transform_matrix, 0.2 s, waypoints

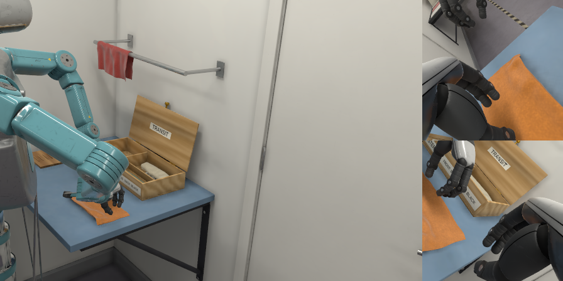R 372 -110 903, 25 23 -94, 71 62 34, 21, tips 15 28 124, 21 65 125, 4 65 125. L 384 92 862, 0 0 -100, -26 97 0, 44, tips 15 -18 125, 21 -77 125, 4 -77 126. Base. Camera -52 -1382 1675, 49 80 -36, 87 -49 9
right matrix: -0.656 0.711 0.253 0.372 0.755 0.615 0.226 -0.110 0.005 0.339 -0.941 0.903; gripper: 0.021; thumb: 0.015 0.028 0.124; index: 0.021 0.065 0.125; middle: 0.004 0.065 0.125
left matrix: -0.967 -0.256 0.001 0.384 -0.256 0.967 0.000 0.092 -0.001 -0.001 -1.000 0.862; gripper: 0.044; thumb: 0.015 -0.018 0.125; index: 0.021 -0.077 0.125; middle: 0.004 -0.077 0.126
base: 0.000 0.000 0.000

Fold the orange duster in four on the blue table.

right gripper: 0.022
left matrix: -0.966 -0.257 0.001 0.381 -0.257 0.966 0.000 0.091 -0.001 -0.001 -1.000 0.855; gripper: 0.046; thumb: 0.015 -0.016 0.125; index: 0.021 -0.078 0.125; middle: 0.004 -0.078 0.126
base: 0.000 0.000 -0.001
